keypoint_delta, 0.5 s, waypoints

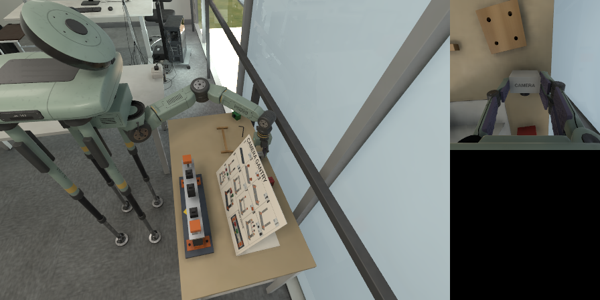R 220 895 753, 0 100 0, 99 0 14, 53. Base. Camera 939, 3 76 65, 100 -4 0

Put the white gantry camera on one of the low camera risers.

R460364510507499513492500487 B500500500
